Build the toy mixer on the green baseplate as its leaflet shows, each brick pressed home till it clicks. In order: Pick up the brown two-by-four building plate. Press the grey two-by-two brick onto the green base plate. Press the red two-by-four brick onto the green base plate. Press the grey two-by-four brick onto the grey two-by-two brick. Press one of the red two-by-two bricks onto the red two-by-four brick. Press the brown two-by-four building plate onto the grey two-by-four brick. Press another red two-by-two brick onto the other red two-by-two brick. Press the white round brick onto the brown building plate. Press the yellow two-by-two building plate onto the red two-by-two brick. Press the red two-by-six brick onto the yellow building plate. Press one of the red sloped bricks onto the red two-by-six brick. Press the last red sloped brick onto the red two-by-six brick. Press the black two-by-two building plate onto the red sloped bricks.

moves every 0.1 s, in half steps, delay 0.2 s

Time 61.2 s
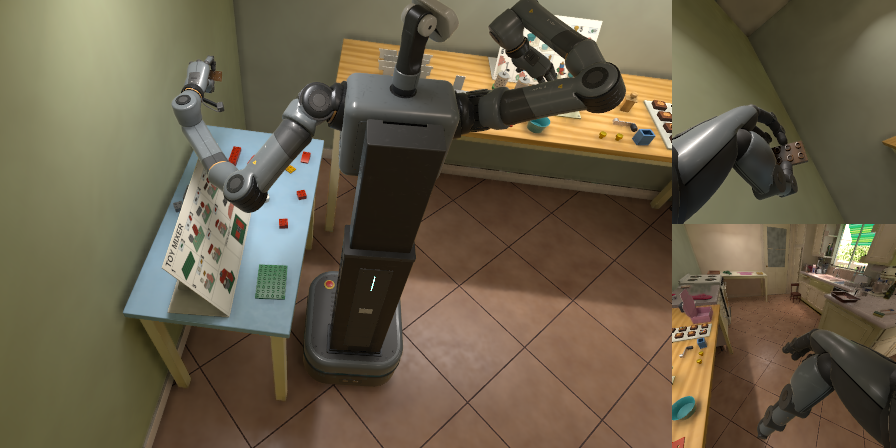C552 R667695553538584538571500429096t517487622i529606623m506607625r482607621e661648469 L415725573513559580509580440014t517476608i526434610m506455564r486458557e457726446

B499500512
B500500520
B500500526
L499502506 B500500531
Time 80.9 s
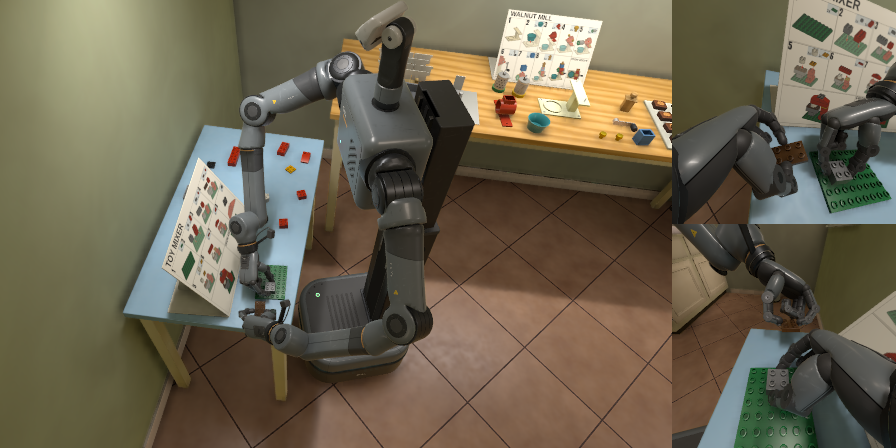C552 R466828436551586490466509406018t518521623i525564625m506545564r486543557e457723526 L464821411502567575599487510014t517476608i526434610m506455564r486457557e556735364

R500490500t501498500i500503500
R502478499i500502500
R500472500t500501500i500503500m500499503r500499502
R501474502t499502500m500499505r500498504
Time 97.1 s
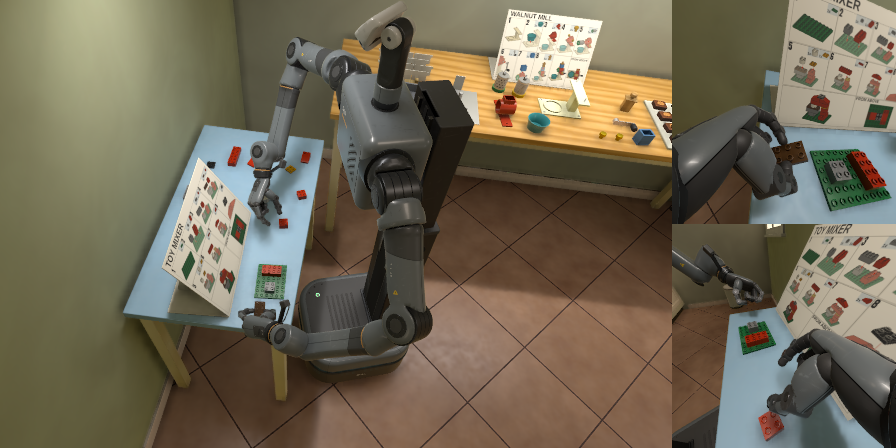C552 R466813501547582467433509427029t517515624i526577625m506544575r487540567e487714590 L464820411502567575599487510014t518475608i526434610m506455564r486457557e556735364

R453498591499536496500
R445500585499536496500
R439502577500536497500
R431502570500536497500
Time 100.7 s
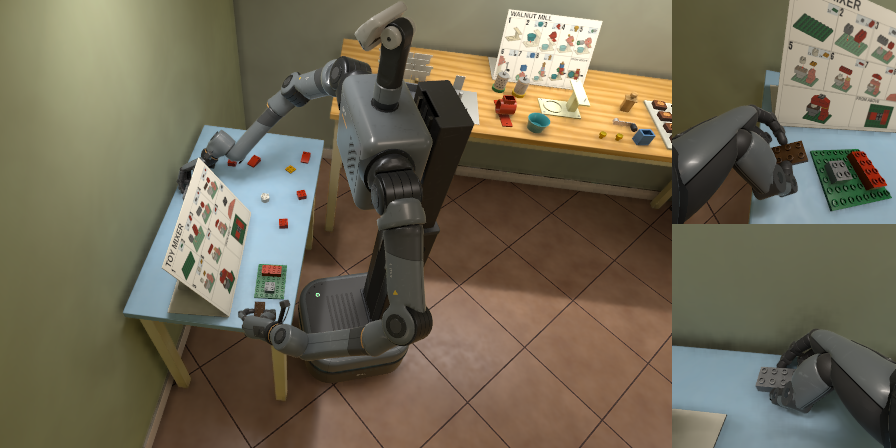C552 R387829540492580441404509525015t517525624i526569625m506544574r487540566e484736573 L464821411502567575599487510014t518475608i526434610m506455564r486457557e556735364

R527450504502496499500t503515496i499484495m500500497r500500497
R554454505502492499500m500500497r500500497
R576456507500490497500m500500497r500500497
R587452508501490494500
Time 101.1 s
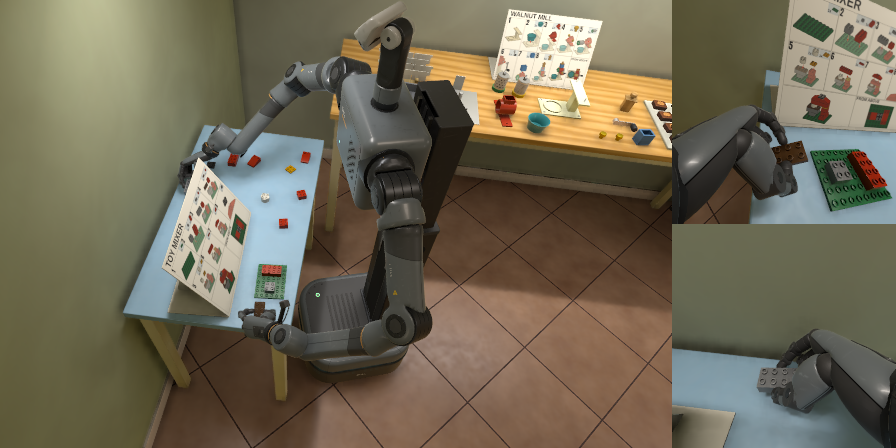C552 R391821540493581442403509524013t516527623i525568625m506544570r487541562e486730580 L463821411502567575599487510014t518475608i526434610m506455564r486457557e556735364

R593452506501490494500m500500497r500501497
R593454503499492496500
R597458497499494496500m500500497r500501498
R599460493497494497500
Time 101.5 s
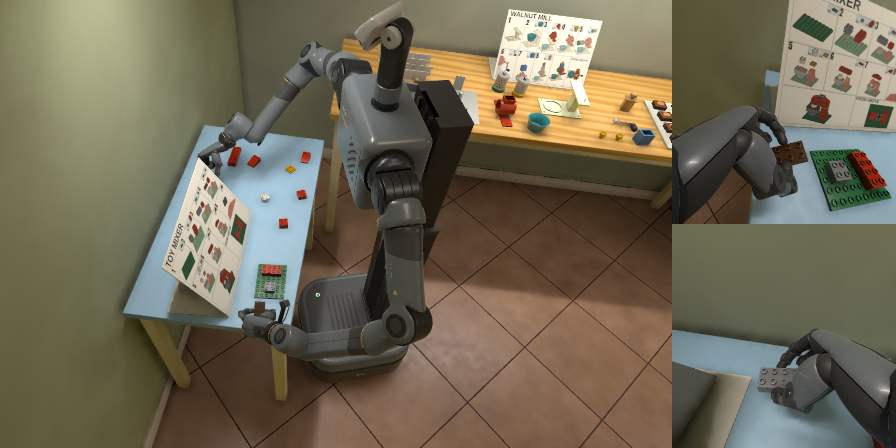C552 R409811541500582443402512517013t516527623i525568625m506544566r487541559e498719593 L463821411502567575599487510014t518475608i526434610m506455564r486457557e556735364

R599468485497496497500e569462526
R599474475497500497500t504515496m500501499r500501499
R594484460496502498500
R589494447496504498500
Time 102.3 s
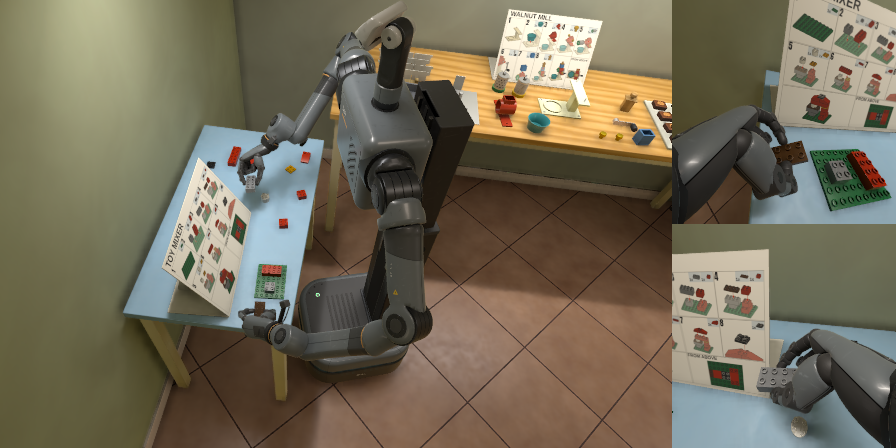C552 R448802526501580441403514518013t516527623i525568625m506545564r486543556e528713601 L464821411502567575599487510014t518475608i526434610m506455564r486457557e556735364

R537518404498504501500e517574457
R530520402498504501500e517578449
R528520399e513578440
R525520399500502503500e509574435 Lt500498499i499507497
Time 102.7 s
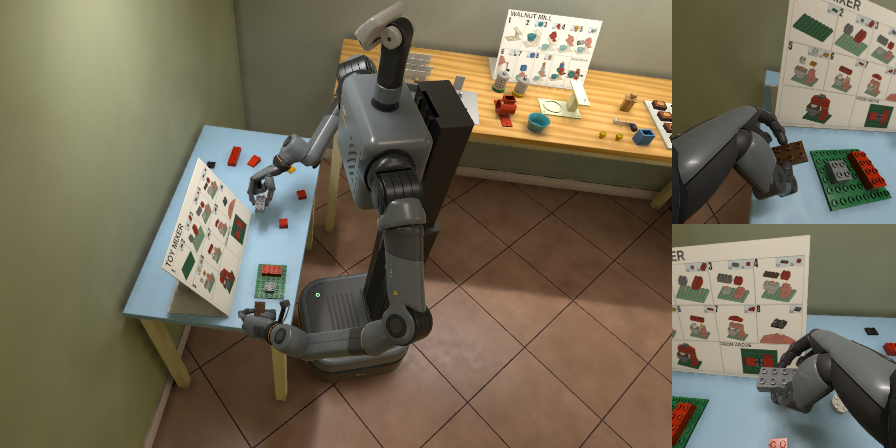C552 R458806506497580440403513522013t516527623i525568625m506545564r486543556e537730593 L464821411502567574599487510014t518475608i526434610m506455564r486457557e556735364

R525520399e505568431
R522518398e502562428
R519518398500498500500e500556425
R519518398500498503500e496550423
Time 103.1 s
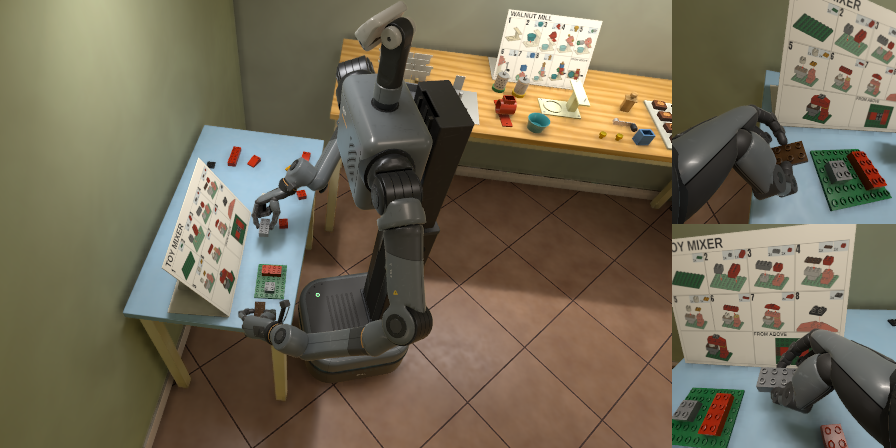C552 R464810483495580440403512523013t516527623i525568625m506545564r486543556e539746579 L464820411502567574599487510014t517476608i526435610m506455564r486457557e556735364

R518516397500498503500e492546421
R517514395501496502500e489540418
R517514395501496502500e486534418
R518514399498496501500e484526422
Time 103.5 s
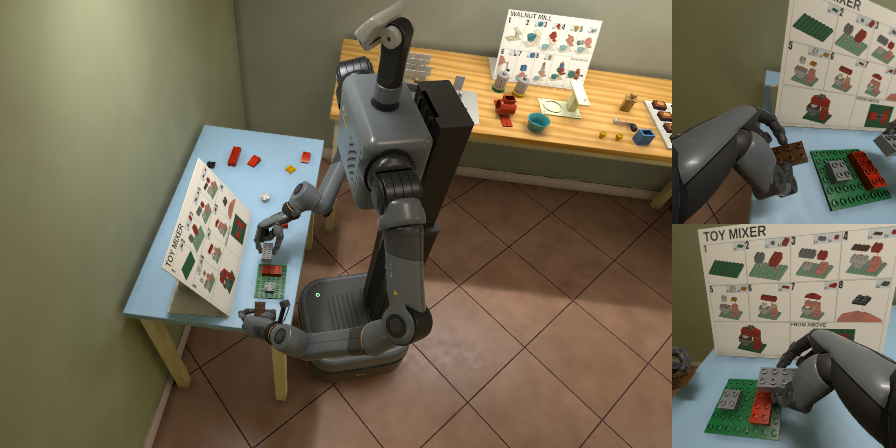C552 R468814461495580440403510522013t516527623i525568625m506545564r486543556e538757563 L464821411502567574599487510014t517476608i526435610m506455564r486457557e556735364

R515510418498496501500
R510508440498496501500
R504518471
R501528492
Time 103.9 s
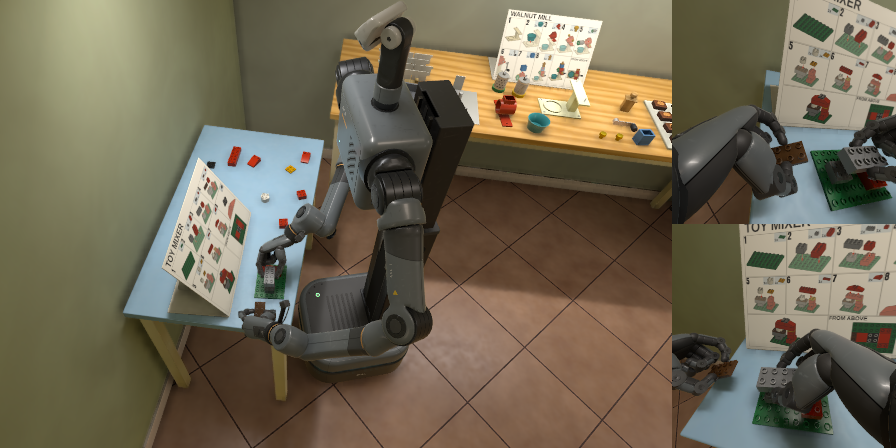C552 R471817441495580440402509519013t516526623i525568625m506545564r486543556e536763546 L464821410502567575599487510014t517476608i526435610m506455564r486457557e556735364

R500522503
hold
hold
R500500500
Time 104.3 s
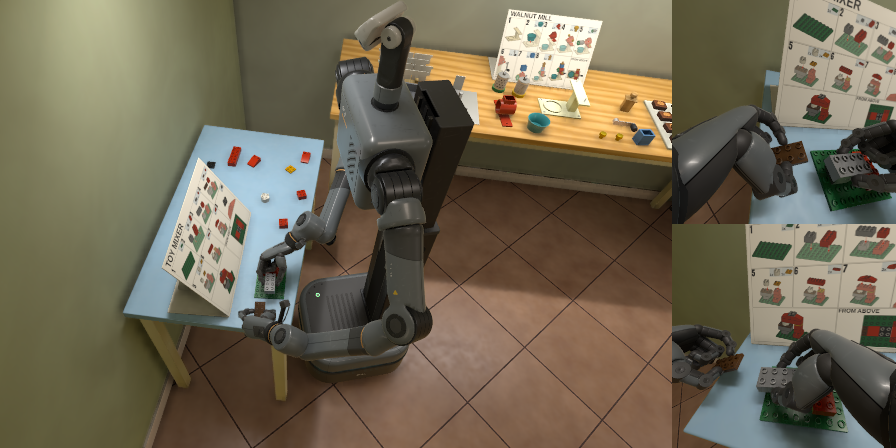C552 R471821439496579439402509518013t516526623i525568625m506545564r486543556e535764542 L464821411502567574599487510014t517476608i526435610m506455564r486457557e556735364

hold
R498506501503506497500
R498512504505510496500
R498510501
R498504501
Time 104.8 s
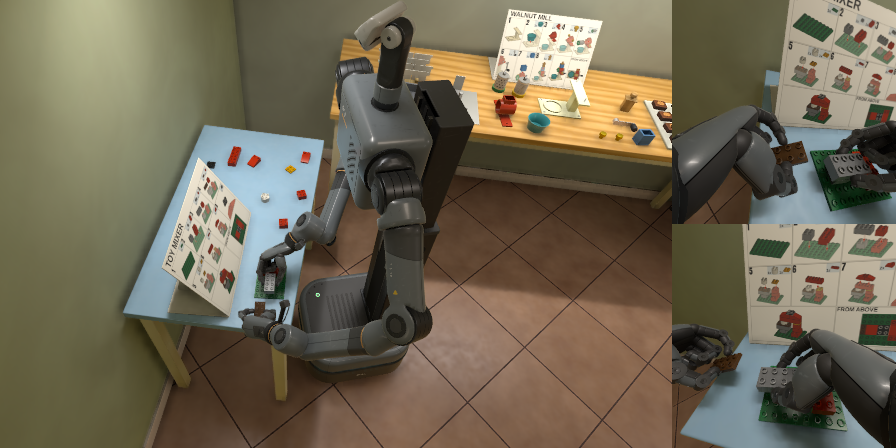C552 R471822439495580440403510521013t516526623i525568625m506545564r486543556e535764541 L464821411502567574599487510014t517476608i526435610m506455564r486457557e556735364

R498504501t505515496
hold
hold
R500506500t504519495i498481494
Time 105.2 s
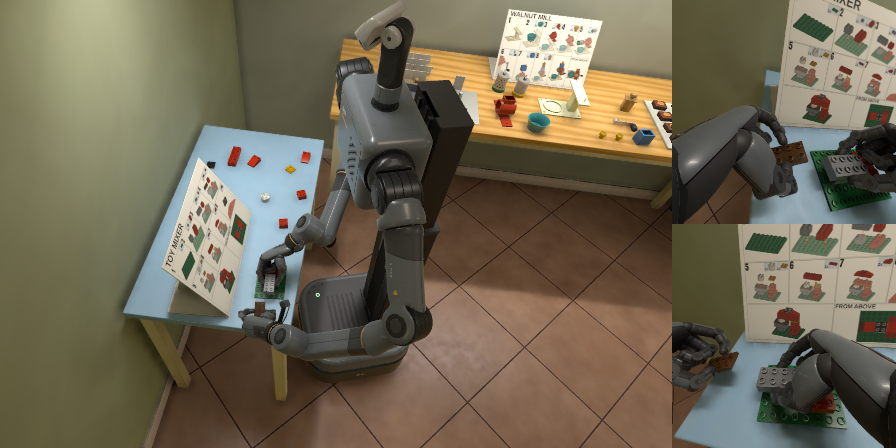C552 R471823439494581441403510523014t517526623i525568625m506545564r486543556e536764540 L464821411502567575599487510014t517476608i526435610m506455564r486457557e556735364

R501510502502500499500t505528490i498472488
R501512502t505530489i498470487
R501516502
R503520503503502497500e493502498
R503522503
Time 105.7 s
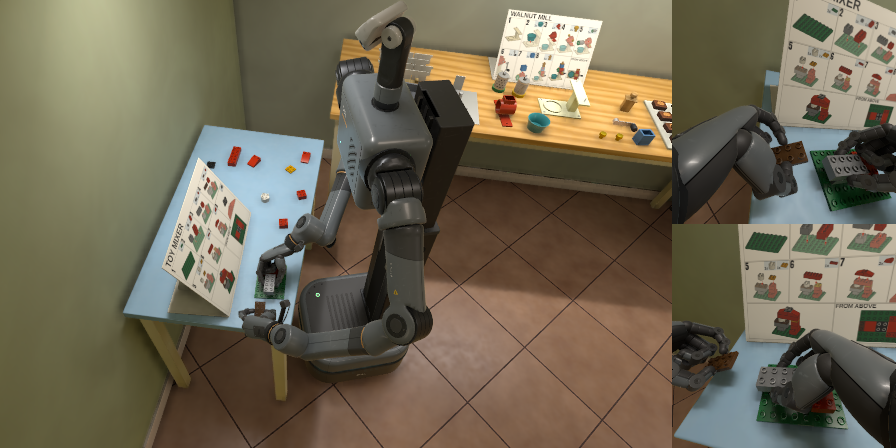C552 R471823439494581441403510523013t517527623i525567624m506545564r486543556e536764540 L464820411502567574599487510014t517476608i526435610m506455564r486457557e556735364

R503520503
R503522503
Rt503530489i498471488
R503522503
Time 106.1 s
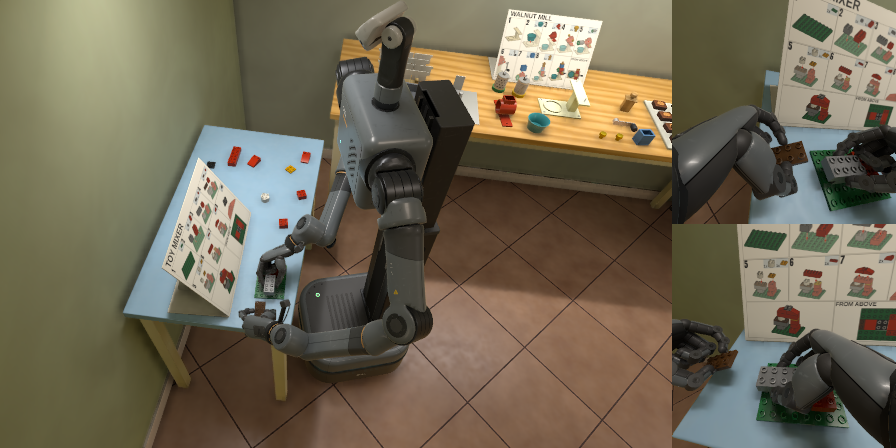C552 R471824439494581441403510523013t517527623i525567624m506545564r486543556e535764540 L464820411502567574599487510014t517476608i526435610m506455564r486457557e556735364

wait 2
R503518503t502516496i499485496
R501512502502500499500t501500500i500499500
R501508502t500499500i500501500
R502504499500500500500t500499500i500501500
R500500497t499499500i500501500
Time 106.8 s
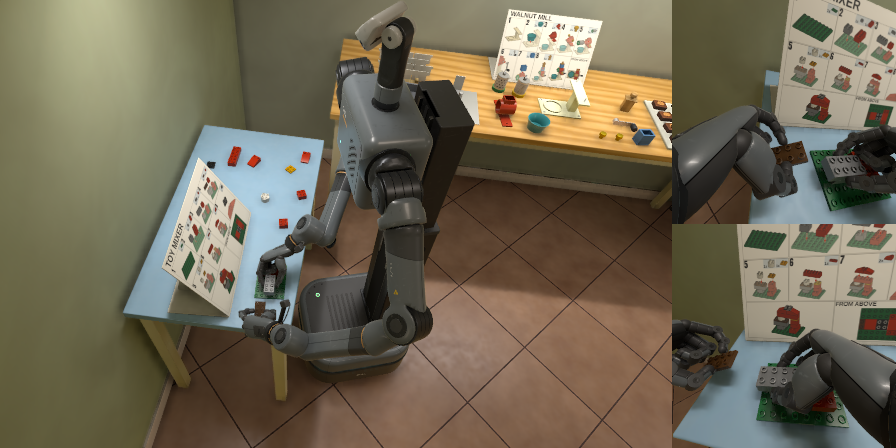C552 R471824439494580441403510523015t517526623i526569625m506545564r486543556e535764540 L464821411502567574599487510014t517476608i526435610m506455564r486457557e556735364

R500496500t499498500i500502500
R503482510498498501500t500490500i501508500m500499504r500499504
R506468526498496501500i501508500m500499507r500499505
R512466558497494500500t500493500i500504500m500499507r500499505
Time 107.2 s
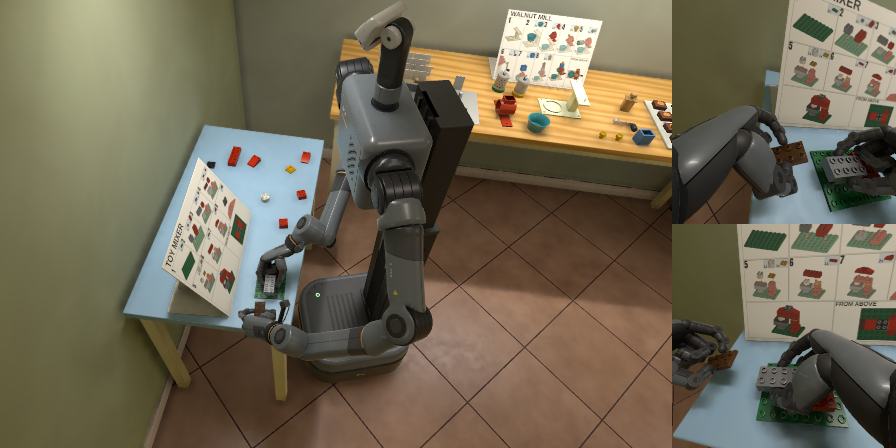C552 R471824440494580441403510523018t517523623i526571625m506545564r486543557e535764540 L464821411502567575599487510014t517476608i526435610m506455564r486457557e556735364

R516474585497492500500t500498500m500500506r500499505e517474592
R518484600496490501500m500500504r500499505e515462605
R519490601494488499500m500500503e515454602
R519494601494490499500e518446597
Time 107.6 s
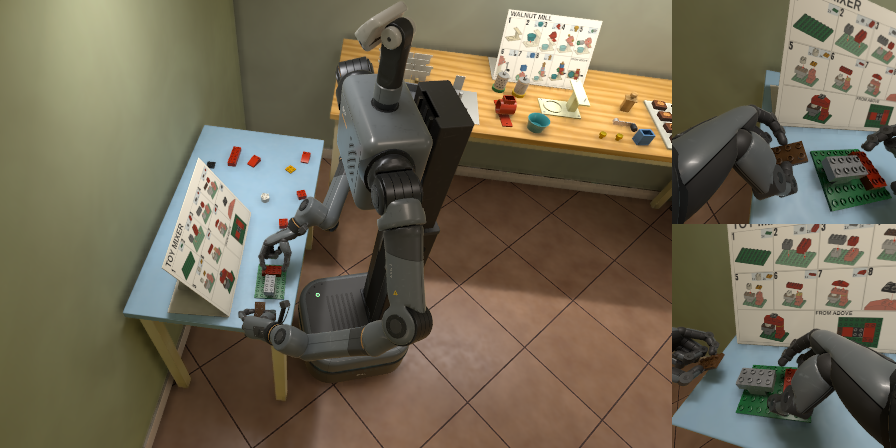C552 R474817453497579439402510518029t517515623i526577625m506543572r487541564e538761553 L464821410502567575599487510014t517476608i526435610m506455564r486457557e556735364

R518496600496490501500r500500501
R518498600496490501500
R519500601494490499500
R519500601494490499500
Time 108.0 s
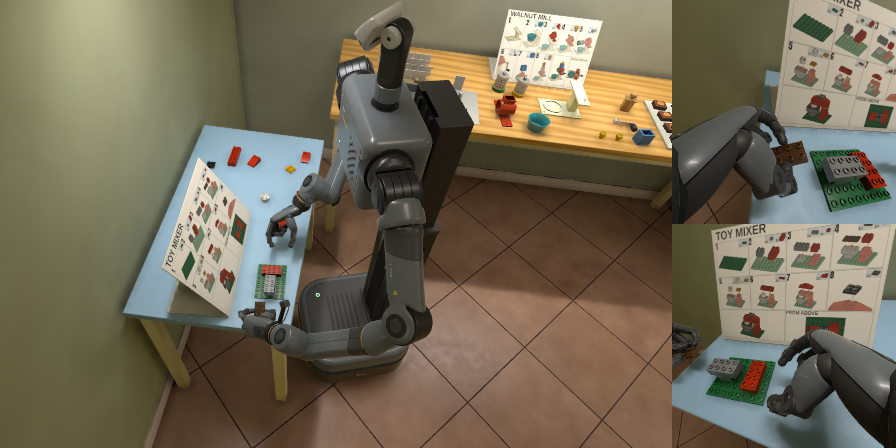C552 R478816475502577436401511510029t517515623i526577625m506543574r487540566e542749574 L464821411502567575599487510014t517476608i526435610m506455564r486457557e556735364

R518502600496490501500
R518504600496490501500
R519506601496488498500
R519506601496488498500
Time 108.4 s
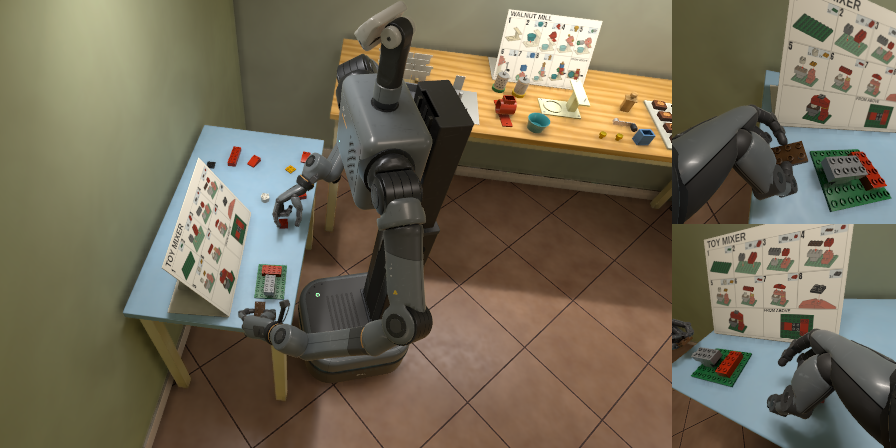C552 R482816497507575434401511501029t517515623i526577625m506543574r487540567e551735585 L464821411502567575599487510014t517476608i526435610m506455564r486457557e556735364

R516506601496490501500e551472489
R518510600494490499500e541480487
R519512598496490498500
R517514598496490498500
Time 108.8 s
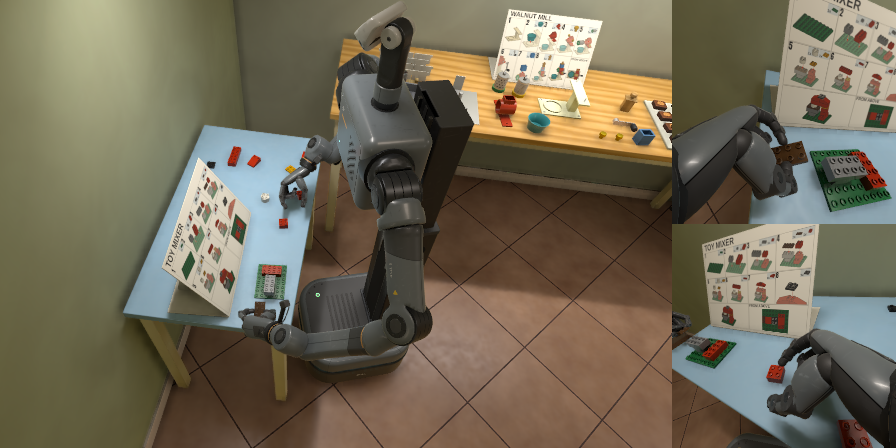C552 R486817519513572432401512493029t517515623i526577625m506543574r487540567e563726586 L463821411502567575599487510014t517476608i526435610m506455564r486457557e556735364

R516520594494490499500 Lt501497498
R512526571497492500500
R506528542
R504518517500498500500
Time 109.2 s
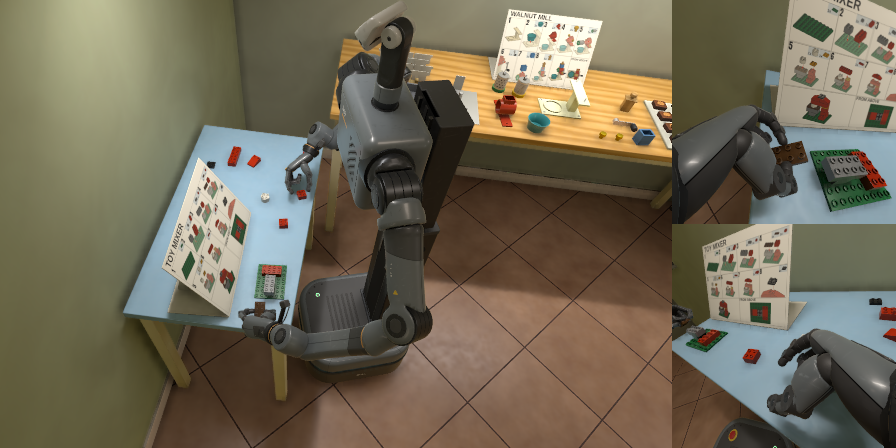C552 R490820539519570431402513485029t517515623i526577625m506543574r487540567e565723586 L464821411502567575599487510014t517476608i526435610m506455564r486457557e556735364

hold
hold
R499500498
R500504500t500503500i500498500
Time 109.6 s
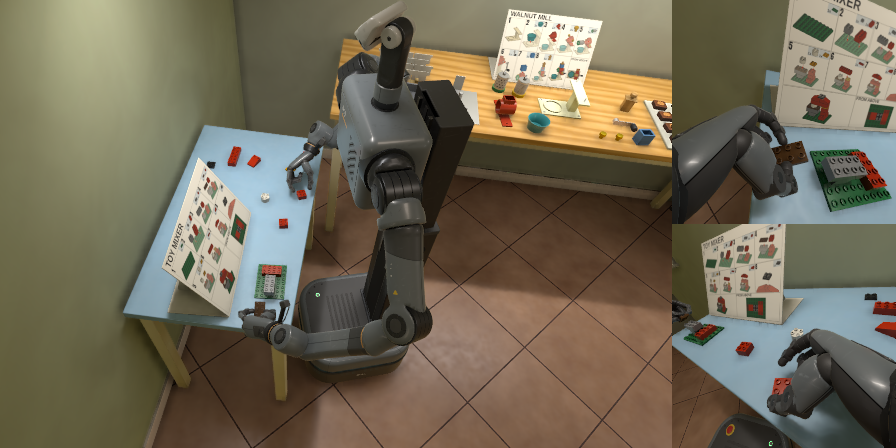C552 R491823543520569431402513484029t517515623i526577625m506543574r487540567e564725586 L464821411502567575599487510014t517476608i526435610m506455564r486457557e556735364

R500516500t500505500i500496500
R500528500502498499500i500496500
R500530500t500504500i500496500
R501524502t500504500i500496500
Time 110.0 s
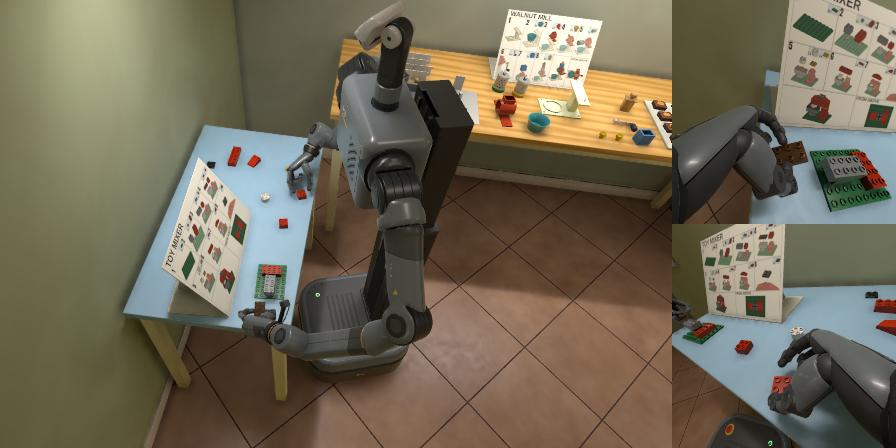C552 R491825543521569431402513484024t517518623i526574625m506543574r487540567e563726585 L464821411502567574599487510014t517476608i526435610m506455564r486457557e556735364

R500514500i500496500
R500504500t500504500i500496500
Rt500504500i500496500
Rt500504500i500496500
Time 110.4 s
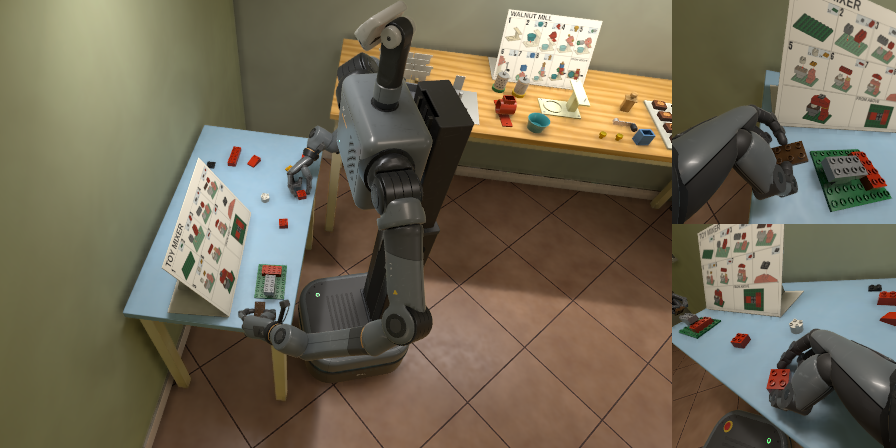C552 R491830543521570432402513483017t517523623i526570625m506543574r487540567e561730584 L464821411502567574599487510014t517476608i526435610m506455564r486457557e556735364

Ri500495499
Rt501510498i499490497m500500497r500500497
R499498498t502515496i499485495
R497486484500502500500i499487496m500500497r500500497
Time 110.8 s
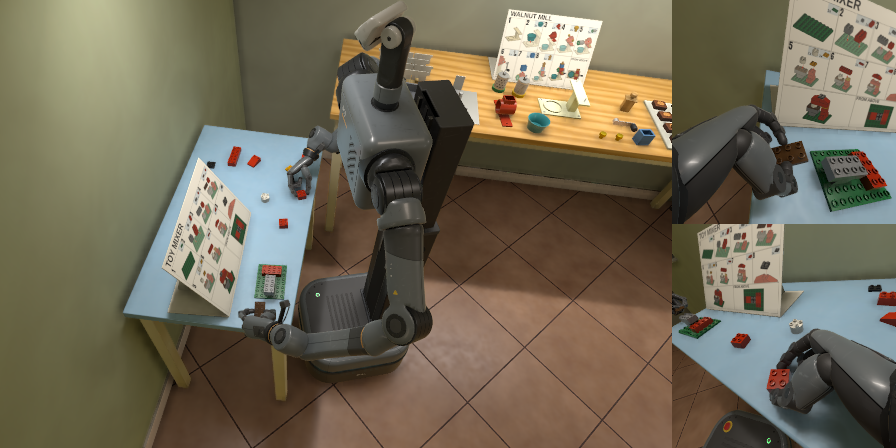C552 R491829543521570432402513483015t517524624i525568625m506543574r487541566e561730584 L464821411502567575599487510014t517476608i526435610m506455564r486457557e556735364

R492472462499506498500t502516496i499485496m500500497r500500497
R486468433494508499500m500500497r500500497
R481470412490510501500m500500497r500500497e513514481
R478476401489512499500
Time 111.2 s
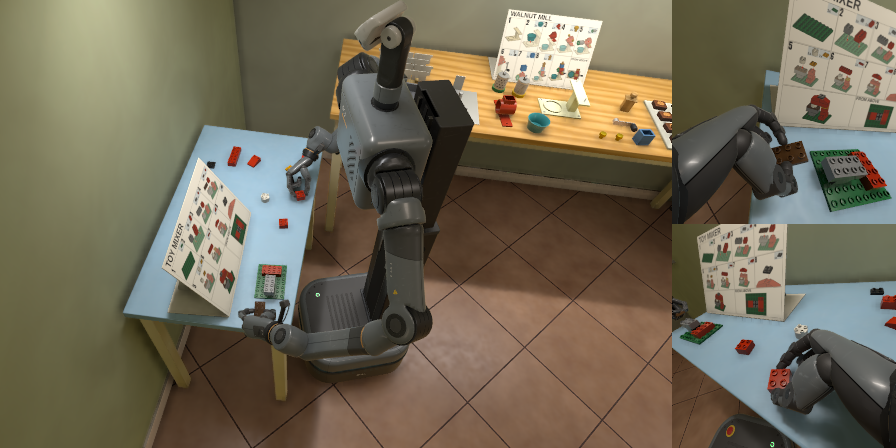C552 R490826537520569431402514486013t515525623i525567625m506543570r487541562e562728585 L464821411502567574599487510014t517476608i526435610m506455564r486457557e556735364

R476482400489514499500t504516496m500500497r500501497
R477486397490514501500
R480488397493512501500
R478488396497512500500m500501498r500501498
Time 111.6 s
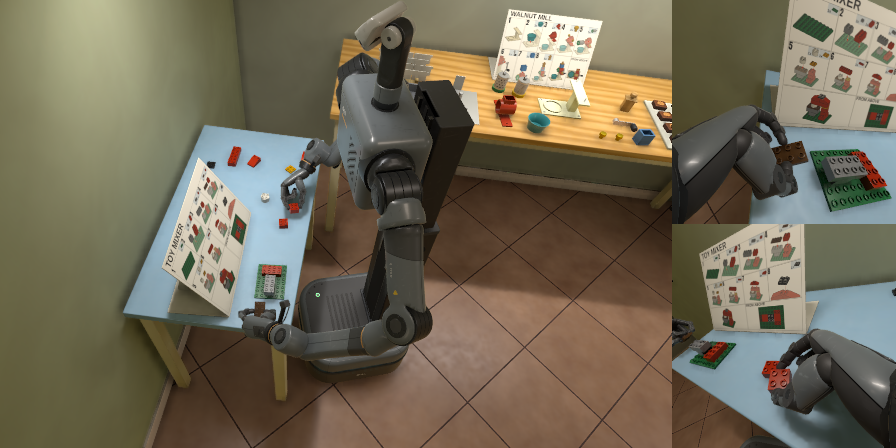C552 R485821516513563424401513494013t515525623i525567625m506543567r487541559e564732580 L464821411502567575599487510014t517476608i526435610m506455564r486457557e556735364

R478490396500512500500
R477492397503512500500
R477494397504510502500
R478496396506510501500e456546472
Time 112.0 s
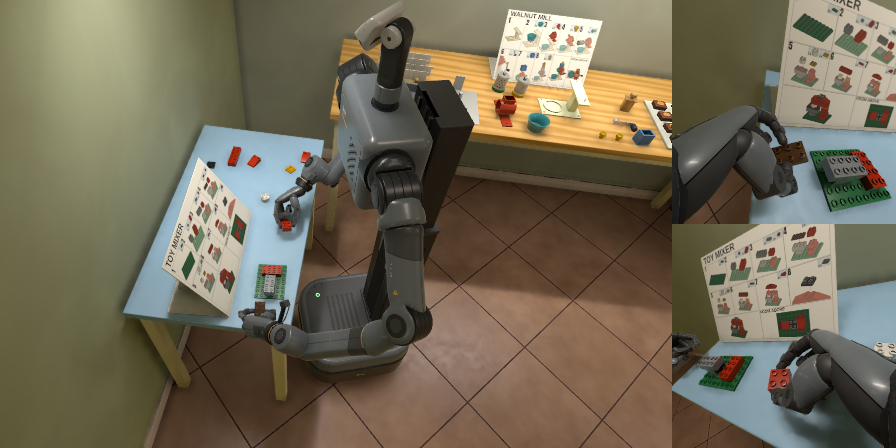C552 R480819493506562422401513502014t515525623i525567625m506544564r486542556e562740574 L464821411502567574599487510014t517476608i526435610m506455564r486457557e556735364

R478498396510510499500e443548469
R477500397512510498500e443550456
R479504400512510498500e453548440
R483512420507508499500e472538438
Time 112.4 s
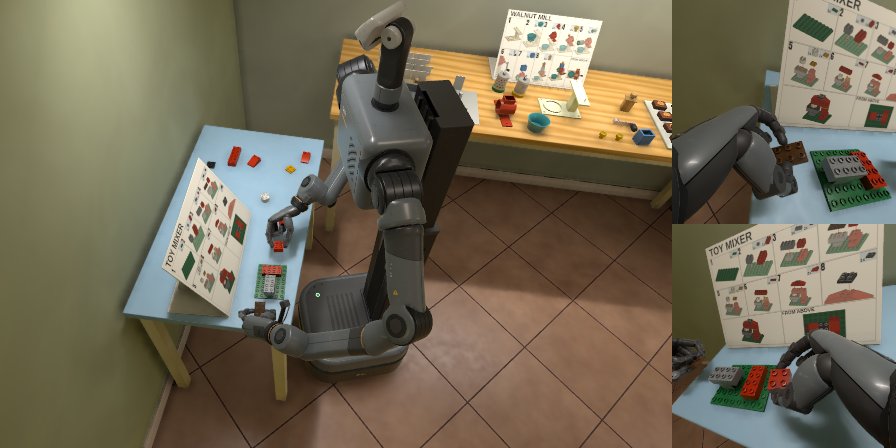C552 R475819471500566425401512511014t515525623i525567625m506544564r486542556e553750567 L464820411502567574599487510014t517476608i526435610m506455564r486457557e556735364

R488514445503506500500t505515496m500501499e488524448
R495510473e497512471
hold
hold
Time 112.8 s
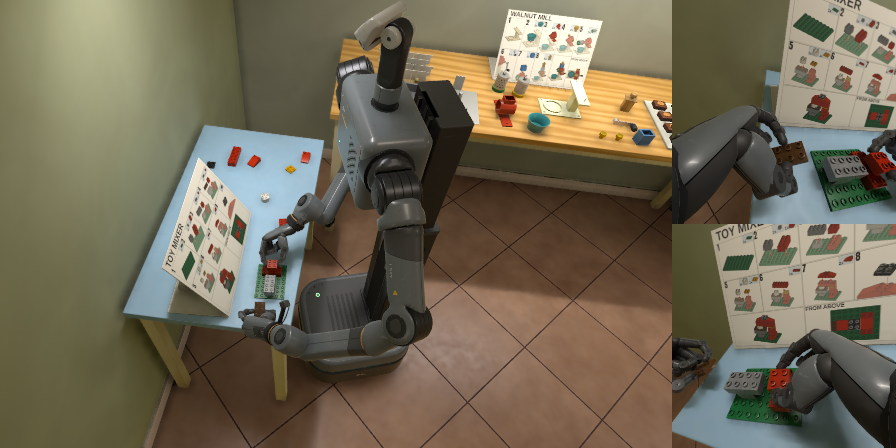C552 R471821455496570428402511517014t516525623i525567625m506545564r486542556e546758555 L464821410502567575599487510014t517476608i526435610m506455564r486457557e556735364

hold
R500506503500502500500
R498510504502504499500
R498508504
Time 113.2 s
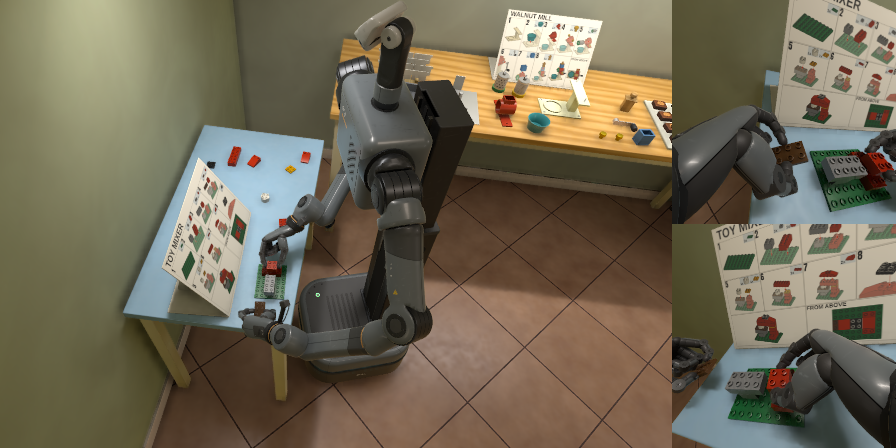C552 R471821455496570428402511517014t517525623i525567625m506545563r486542556e546759554 L464821411502567575599487510014t517476608i526435610m506455564r486457557e556735364

R498506501500502500500
R498504501
R500504500
hold
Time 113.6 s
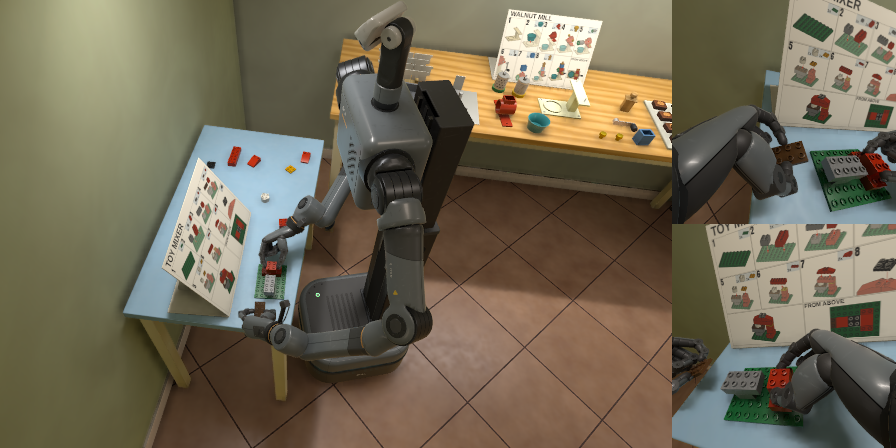C552 R471823456495570429402512519015t517525623i525567625m506545563r486542556e547759552 L464821411502567574599487510014t517476608i526435610m506455564r486457557e556735364

hold
R501506502t502519495i498481493
R500510503502500499500t504528490i498472488m500499501
R501514504t504530489i498471487
R501518504t504531489i498471487
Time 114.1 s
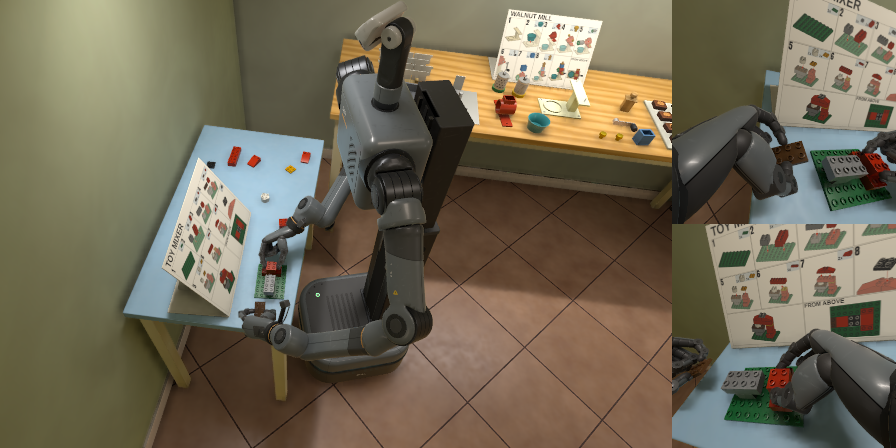C552 R471823456495570428402511519014t517525623i525567625m506545563r486542556e548759552 L464821411502567574599487510014t517476608i526435610m506455564r486457557e556735364

R501522504504500499500m500500499
R501522504
R502524506
R502526506
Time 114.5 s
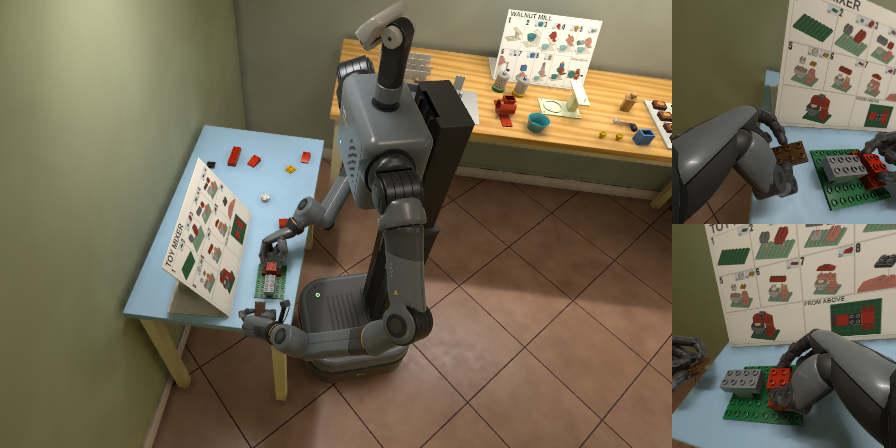C552 R471824456495570429402511518013t518526623i525566624m506544564r486542556e548759551 L464820411502567575599487510014t517476608i526435610m506455564r486457557e556735364

R502528506
hold
hold
R501520504t501516496i499484495 L497490503
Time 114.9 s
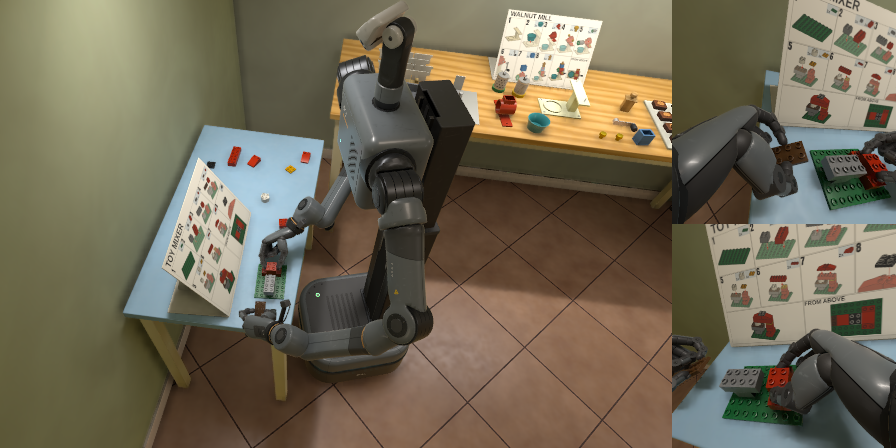C552 R471825456495569428402511518013t519526623i525566625m506545563r486542556e547759551 L464820411501567574599487510014t517476608i526435610m506455564r486457557e556735364

R501514502502502499500t499500500i500499500 L499480508497500500500
R501508502500500500500t500499500i500501500e500500500 L503476519490500501500
R500504500t500499500i500501500 L506476532487500500500
R499500498t500498500i500501500 L506480539486502502500
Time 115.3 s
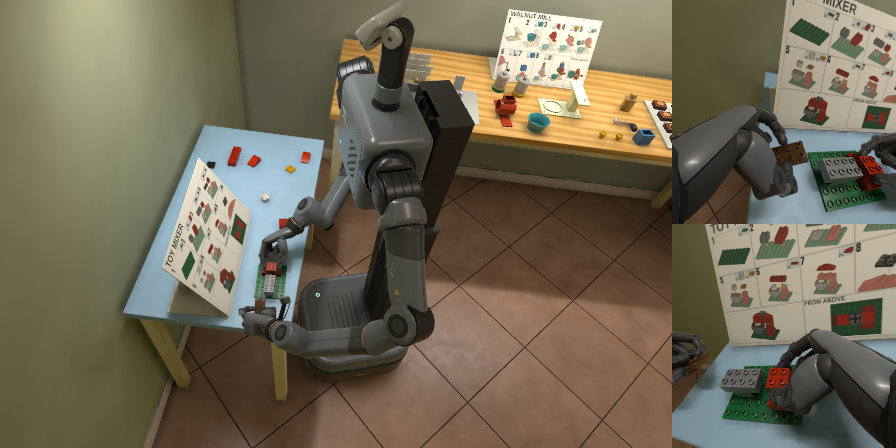C552 R471825456495569428402511518015t519525623i525568625m506545563r486542556e548759551 L464818412501568573599487510014t517476608i526435610m506455564r486457557e557733363

R500496500500500500500t499498500i500502500 L506486539484502500500t501496497i499507496
R503486516t499491500i501509500m500499504r500499504 L506490539484502500500t501495497i499508496m500500499r500500499
R504476536500498500500t499492500i501508500m500500506r500498506 L506492539486502502500
R507476565500494500500t499495500i501505500m500500506r500498508 L508496540484502503500t501497498i499507497
